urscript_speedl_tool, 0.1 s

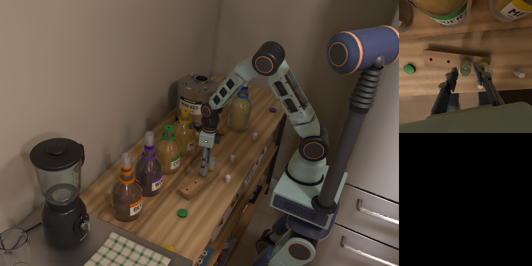R 128 1122 1409, 0 100 -1, 25 1 97, 47. Base. Camera 1219, 5 56 82, 100 -9 0

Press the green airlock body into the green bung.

speedl(in_tool([0.001, -0.002, 0.004, 0.00, -0.02, 0.00]), a=5)
rq_move(207)
set_base([0.000, 0.000, 0.00])
